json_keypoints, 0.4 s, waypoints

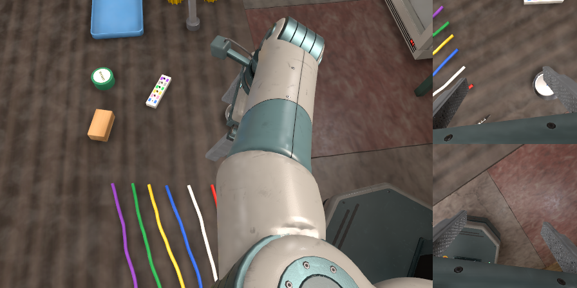R 633 -242 271, 0 0 -100, 0 -100 0, 128. L 646 148 115, 30 13 -94, 30 -95 -3, 128. Camera 505 429 705, 20 -37 -91, -85 -52 3
{"right": {"points": [632.9, -242.0, 390.8, 632.5, -168.0, 270.7, 632.6, -316.0, 270.8]}, "left": {"points": [609.6, 132.8, 227.9, 668.5, 77.4, 112.4, 623.6, 218.4, 116.8]}}

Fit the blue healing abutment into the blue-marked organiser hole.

{"right": {"points": [632.9, -241.8, 390.7, 632.6, -167.9, 270.6, 632.8, -315.9, 270.7]}, "left": {"points": [609.0, 127.1, 226.1, 669.2, 72.5, 110.9, 622.4, 212.8, 114.9]}}
